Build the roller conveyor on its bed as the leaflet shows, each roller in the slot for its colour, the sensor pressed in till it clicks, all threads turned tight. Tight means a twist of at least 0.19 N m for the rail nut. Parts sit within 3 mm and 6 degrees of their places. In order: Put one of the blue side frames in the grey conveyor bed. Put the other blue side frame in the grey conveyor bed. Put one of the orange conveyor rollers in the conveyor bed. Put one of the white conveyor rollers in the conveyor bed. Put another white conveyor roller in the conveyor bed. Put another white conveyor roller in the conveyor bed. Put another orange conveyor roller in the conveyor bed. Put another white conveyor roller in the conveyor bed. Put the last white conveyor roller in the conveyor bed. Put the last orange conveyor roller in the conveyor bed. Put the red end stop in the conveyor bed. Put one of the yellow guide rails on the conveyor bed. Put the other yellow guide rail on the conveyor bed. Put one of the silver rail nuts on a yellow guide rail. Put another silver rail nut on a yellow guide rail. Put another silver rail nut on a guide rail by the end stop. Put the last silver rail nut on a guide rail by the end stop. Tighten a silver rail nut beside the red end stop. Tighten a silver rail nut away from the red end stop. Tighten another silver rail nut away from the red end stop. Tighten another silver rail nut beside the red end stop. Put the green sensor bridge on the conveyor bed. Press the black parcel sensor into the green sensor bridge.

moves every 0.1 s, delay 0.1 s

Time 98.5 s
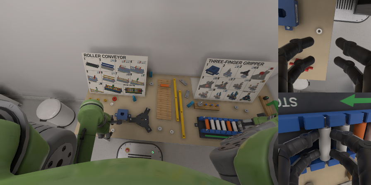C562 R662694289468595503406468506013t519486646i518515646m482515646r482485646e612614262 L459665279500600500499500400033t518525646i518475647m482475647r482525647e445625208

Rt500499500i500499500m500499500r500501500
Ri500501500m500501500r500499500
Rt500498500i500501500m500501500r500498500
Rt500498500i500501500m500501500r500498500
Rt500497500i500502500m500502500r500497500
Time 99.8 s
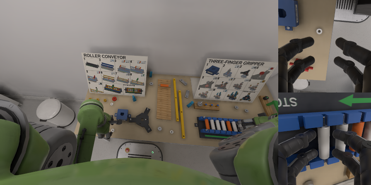C562 R661692289468595503406468506026t519479646i518521647m482520647r482480646e611614261 L459665279500600500499500400033t518525646i518475647m482475647r482525647e445625208

R482473511502494499500
R469476521503489497500
R458481529504484497500
R450486535505481496500t499499500
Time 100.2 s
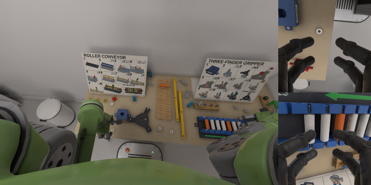C562 R655681294470595503404471497026t519479646i518521647m482521647r482479646e602617262 L459665279500600500499500400033t518525646i518475647m482475647r482525647e444625208

R447490538505480496500
R445493538505480496500
R446495538505480497500
R446496538504479497500
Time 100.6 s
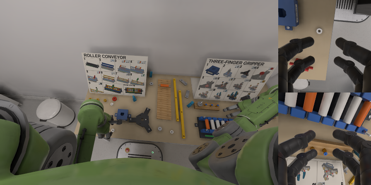C562 R634676309477597502407479469027t518478646i518521647m482521647r482479646e586622263 L459665279500600500499500400033t518525646i518475647m482475647r482525647e445625208

R445496538504479496500
R446497538504479496500
R446499538504479496500
R446499537503480496500
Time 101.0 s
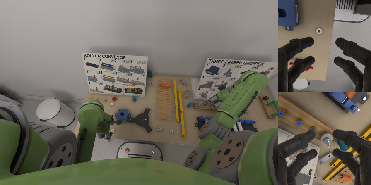C562 R612675324482598501420486442027t518478646i518521647m482521647r482479646e574625266 L459665279500600500499500400033t518525646i518475647m482475647r482525647e445625208

R446501537503480496500
R447502537503480496500
R447504537503479496500
R447505537503479496500
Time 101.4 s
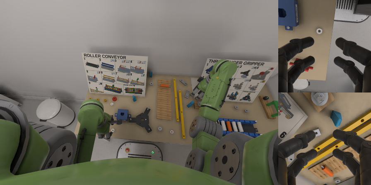C562 R590676340489599500440493420027t518478646i518521647m482521647r482479646e566626271 L459665279500600500499500400033t518525646i518475647m482475647r482525647e445625207

R447507537502480496500
R447509537502480496500
R449511536502480496500
R452514534501481497500
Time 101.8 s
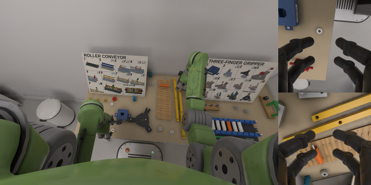C562 R568679356495600500466498406027t518478646i518521647m482521647r482479646e558625280 L459665279500600500499500400033t518525646i518475647m482475647r482525647e445625207

R460516528501484497500
R472517520502489498500
R484514511502494499500
R494507503
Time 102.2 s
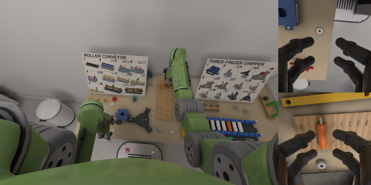C562 R551685367500600499488499401027t518478646i518521647m482521647r482479646e551622290 L460665279500600500499500400033t518525646i518475647m482475647r482525647e445625207

hold
R501499499
hold
R500506499t500501500i500498500m500498500r500502500
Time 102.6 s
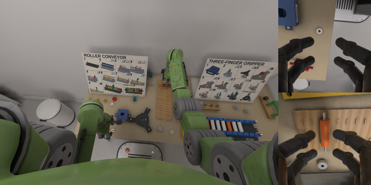C562 R549687368500600501490501400027t518478646i518521647m482521647r482479646e550622291 L460665279500600500499500400033t518525646i518475647m482475647r482525647e445625207

R501518499t500506498i500490497m500490497r500509497
R501525499t500501499i500497499m500497499r500502499
R500525499500500501500t500506498i500491497m500491497r500508497
R500518499t500499502i500504502m500504502r500496502
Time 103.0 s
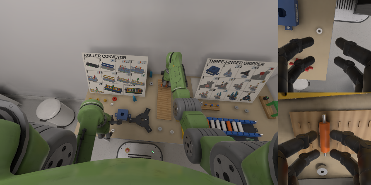C562 R550694368500600500490500400017t518482645i518515645m482516645r482484645e551623291 L460665279500600500499500400033t518525646i518475647m482475647r482525647e445625207

R501508499i500505502r500496502
Ri500507502m500506502
hold
Ri500501500m500501500
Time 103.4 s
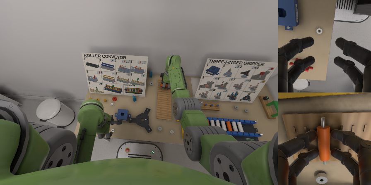C562 R549699368499600500490500400021t518481647i518518647m482518647r482481646e551624292 L460665279500600500499500400033t518525646i518475647m482475647r482525647e445625207

Rt500506499i500495500m500495500r500504500
hold
Rt500506500i500495500m500495500r500505500
Rt500499500i500499500m500499500r500502500
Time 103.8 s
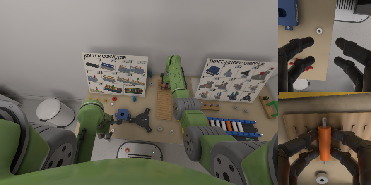C562 R550699368499600500490500400017t518484647i518518647m482517647r482483647e551624292 L460665279500600500499500400033t518525646i518475647m482475647r482525647e445625207

Rt500506497i500490496m500491496r500508497
Rt500513494i500482492m500482492r500516493
Rt500517492i500476489m500476489r500523489
Rm500478490r500522490
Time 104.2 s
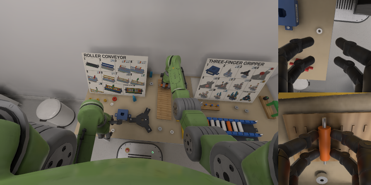C562 R550699368499600500490500400015t518485646i518516646m482515646r482485646e551624292 L460665279500600500499500400033t518525646i518475647m482475647r482525647e445625207

R500494499i500478490
R500486499
R502478498500502500500
R506474495500504501500
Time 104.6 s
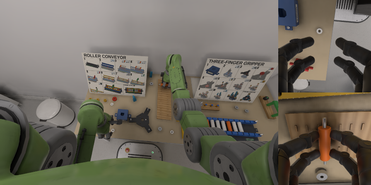C562 R550695368499600500490500400014t518485646i518515646m482515646r482485646e551624291 L460665279500600500499500400033t518525646i518475647m482475647r482525647e445625207

R516473489500509502500
R528471483499516503500
R536471477499522505500
R540471474498525506500
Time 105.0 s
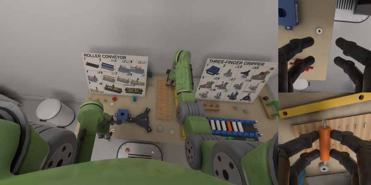C562 R558683363496600501473500404014t518485646i518515646m482515646r482485646e554625287 L460665279500600500499500400033t518525646i518475647m482475647r482525647e445625207

R541473473498525506500
R540474475497524505500
R534478478497520504500
R526482484497516503500
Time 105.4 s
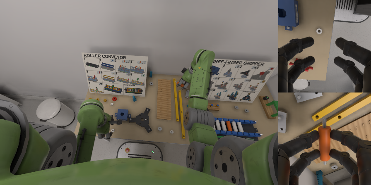C562 R574673353488599502442495419014t518485646i518515646m482515646r482485646e561625279 L459665279500600500499500400033t518525646i518475647m482475647r482525647e445625207

R516489490498510502500
R507495495
hold
hold
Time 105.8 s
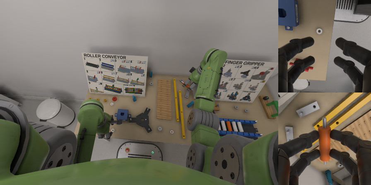C562 R580669350486599501433492426014t518485646i518515646m482515646r482485646e564624277 L459665279500600500499500400033t518525646i518475647m482475647r482525647e445625207

hold
hold
R499499498
hold
hold
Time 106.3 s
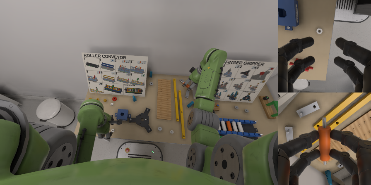C562 R580669350486599501433491426014t518485646i518515646m482515646r482485646e564623277 L459665279500600500499500400033t518525646i518475647m482475647r482525647e445625207

hold
B499497500
B494487500
B488474500
B482461501
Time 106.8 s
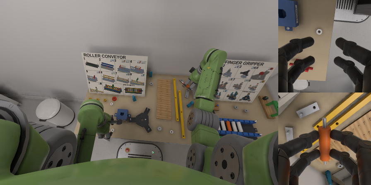C562 R580669349487599501433492426014t518485646i518515646m482515646r482485646e566623276 L460665279500600499499499400033t518525646i518475647m482475647r482525647e447625206

B478451501
B475445501
B475444500
B476448501
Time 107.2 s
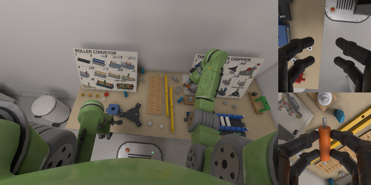C562 R580669349486599501433492426014t518485646i518515646m482515646r482485646e565623277 L460665279500600500499500400033t518525646i518475647m482475647r482525647e445625207

B480455501
B484465501
B490479500
hold
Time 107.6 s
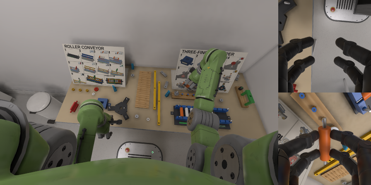C562 R578669350486599501433491426014t518485646i518515646m482515646r482485646e562623278 L458665280500600500499500400033t518525646i518475647m482475647r482525647e444625208

hold
hold
hold
hold
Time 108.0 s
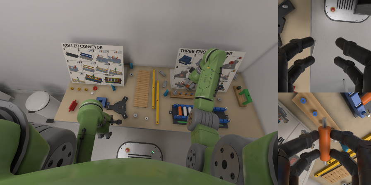C562 R579669349486599501433492426014t518485646i518515646m482515646r482485646e564623277 L459665279500600500499500400033t518525646i518475647m482475647r482525647e446625207

hold
hold
hold
hold
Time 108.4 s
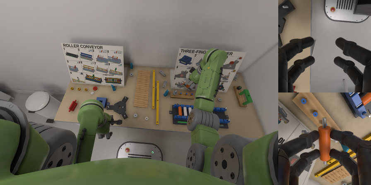C562 R579669349486599501433491426014t518485646i518515646m482515646r482485646e564623277 L459665279500600500499500400033t518525646i518475647m482475647r482525647e445625207

hold
R509502492499505501500
R521505482499511503500
R535509471498517504500
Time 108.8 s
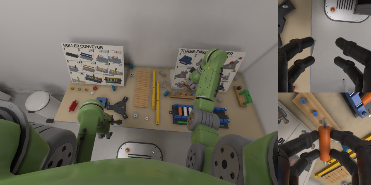C562 R581669348486599501431491428014t518485646i518515646m482515646r482485646e565624277 L460665279500600500499500400033t518525646i518475647m482475647r482525647e445625207

R544512463496522505500
R549513460495525506500
R551514459495526506500
R551514459494526506500
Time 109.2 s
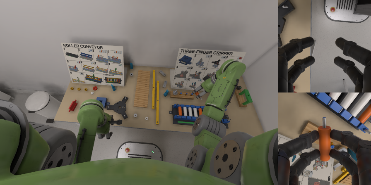C562 R598674335479598502414482451014t518485646i518515646m482515646r482485646e571626270 L459665279500600500499500400033t518525646i518475647m482475647r482525647e445625208

R550515459493526506500
R548516460492525506500
R545517463493522505500
R535518472495517503500
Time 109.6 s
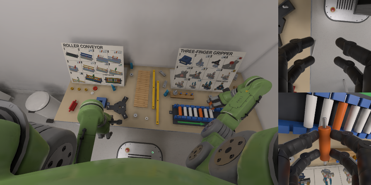C562 R619680319470595502405470488014t518485646i518515646m482515646r482485646e581627266 L459665279500600500499500400033t518525646i518475647m482475647r482525647e445625207

R523518480496511502500
R510511490498505500500
R502503497499502499500
hold
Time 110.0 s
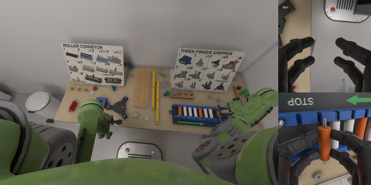C562 R629687310466594503406466507014t518485646i518515646m482515646r482485646e587627264 L459665279500600500499500400033t518525646i518475647m482475647r482525647e444625208

hold
hold
hold
R499503498501499500500
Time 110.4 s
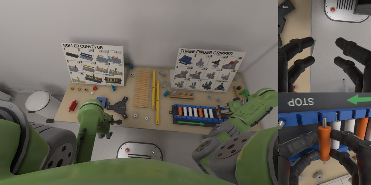C562 R630687310467594503406467508014t518485646i518515646m482515646r482485646e587627264 L459665279500600500499500400033t518525646i518475647m482475647r482525647e445625207

R499506498502499500500
R499510498502499500500
R500511499
R499511499
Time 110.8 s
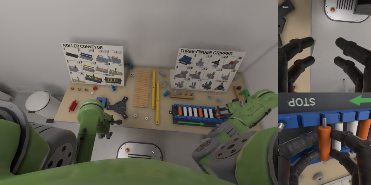C562 R629690310467594504406466506014t518485646i518515646m482515646r482485646e587628264 L459665279500600500499500400033t518525646i518475647m482475647r482525647e445625208

R500509500
R499505499
R499501499
hold
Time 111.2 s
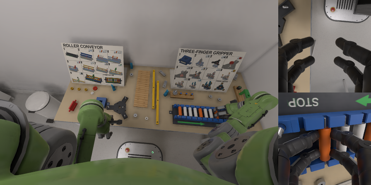C562 R630694310467594504406466506014t518486646i518515646m482515646r482485646e587629264 L459665279500600500499500400033t518525646i518475647m482475647r482525647e445625207

hold
Rt500508497i500489496m500489496r500511496 L502496509500503500500t500495500i500505500m500505500r500495500
Rt500501500i500499500m500499500r500501500 L505494520500506500500
Rt500499500i500501500m500501500r500499500 L508495536500511500500t500497499i500504499m500504499r500495499
